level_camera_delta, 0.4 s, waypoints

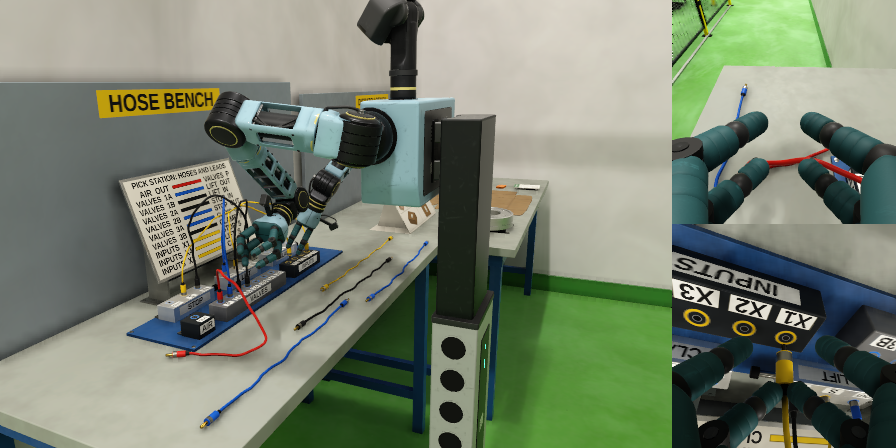R -136 472 1559, -46 89 4, -10 0 -100, 40, tips 19 -28 131, 19 29 131, -19 10 132, -19 -9 132. L -202 369 1139, -38 41 -83, -91 0 42, 20, tips 19 18 131, 19 -18 131, -19 -18 131, -19 18 131. Base. Camera 574, -1 25 97, 100 2 0

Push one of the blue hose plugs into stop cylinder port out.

R499504500501501501499t500500500i500500500m500484493r500516492 L501502499497501502501t500500500i500500500m500499500r500501500 B500500500
